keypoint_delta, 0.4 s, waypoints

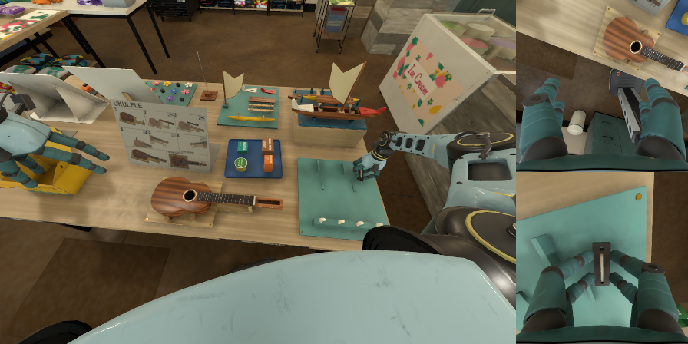R 478 678 416, 1 100 0, 95 0 -30, 20, tips 19 -18 130, 19 18 130, -19 18 131, -19 -18 130. L -414 314 203, 0 100 0, 97 0 26, 112, tips 19 66 131, 19 -66 131, -19 -66 131, -19 66 131. Base. Head -15 58. Camera 1497, 0 85 53, 100 0 0

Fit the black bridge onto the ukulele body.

R475433494513499496486500505t500504499i500493498m500492498r500509498 L500500500500500499500500499 B500500500 E501500
